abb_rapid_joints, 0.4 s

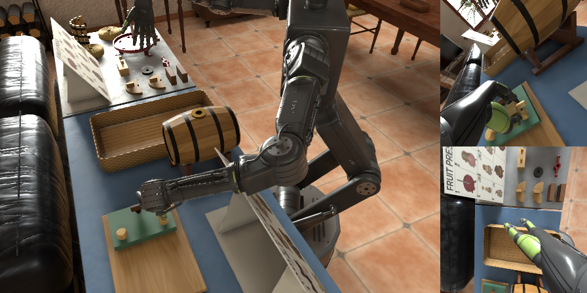R joints 85 13 -49 55 -107 97 -53, 639 -33 1111, 12 85 -51, 14 -52 -84, 49, tips 69 88 87, 35 146 93, 6 157 97, -23 148 93, -50 124 82. L joints 26 81 -43 75 125 -62 -82, 401 499 840, 0 -1 -100, -54 84 -1, 20, tips 16 -29 124, 25 -64 125, 6 -64 125, -10 -40 61, -21 -40 55. Torso joints 419. Base. Camera 119 1062 1628, 14 -73 -67, -99 -17 -2
T_ROB_R: MoveAbsJ [85.4,12.8,-49.3,54.9,-107.0,96.9,-53.4], vmax, fine, tool0;
T_ROB_R: g_MoveTo 48.8;
T_ROB_R: Set_thumb [68.6,87.8,87.0];
T_ROB_R: Set_index [34.5,145.8,92.7];
T_ROB_R: Set_middle [5.7,157.3,97.4];
T_ROB_R: Set_ring [-22.6,148.3,93.1];
T_ROB_R: Set_little [-49.7,123.7,82.1];
T_ROB_L: MoveAbsJ [26.4,80.6,-42.6,74.8,124.9,-61.9,-82.2], vmax, fine, tool0;
T_ROB_L: g_MoveTo 19.7;
T_ROB_L: Set_thumb [15.5,-29.0,124.2];
T_ROB_L: Set_index [24.6,-63.5,125.2];
T_ROB_L: Set_middle [6.4,-63.9,125.0];
T_ROB_L: Set_ring [-9.7,-39.8,61.2];
T_ROB_L: Set_little [-20.8,-39.7,55.3];
Set_torso [419.1];
Set_base [0.0,0.0,0.0];

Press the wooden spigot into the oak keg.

T_ROB_R: g_MoveTo 42.2;
T_ROB_R: Set_thumb [68.4,87.5,87.4];
T_ROB_R: Set_index [33.5,138.8,101.7];
T_ROB_R: Set_middle [5.7,147.8,107.9];
T_ROB_R: Set_ring [-22.2,139.3,103.1];
T_ROB_R: Set_little [-47.7,117.2,89.6];
T_ROB_L: MoveAbsJ [26.5,80.8,-42.5,74.9,125.0,-62.0,-82.0], vmax, fine, tool0;
T_ROB_L: g_MoveTo 5.0;
T_ROB_L: Set_thumb [19.4,-63.9,108.5];
T_ROB_L: Set_index [21.3,-44.9,118.4];
T_ROB_L: Set_middle [5.3,-46.5,117.0];
T_ROB_L: Set_ring [-9.7,-39.8,58.3];
T_ROB_L: Set_little [-21.0,-40.3,52.4];
Set_base [0.1,0.1,0.0];
